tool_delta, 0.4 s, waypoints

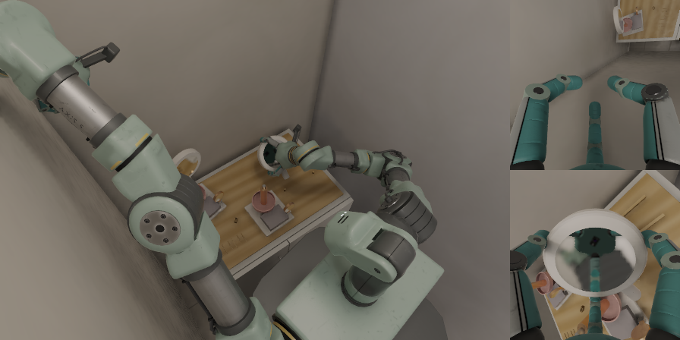R 56 1078 718, -38 75 54, 63 64 -44, 121, tips 0 -69 147, 60 35 147, -58 34 147. L -321 493 452, -13 89 43, 84 34 -43, 40, tips 0 28 147, 24 -14 146, -24 -14 147. Base. Camera 1265, -1 86 52, 100 2 0

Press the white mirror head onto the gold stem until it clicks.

R449473425549513499485t500548495i439464484m560465483 L500500499500500500501i500500500m500500500 B500500500
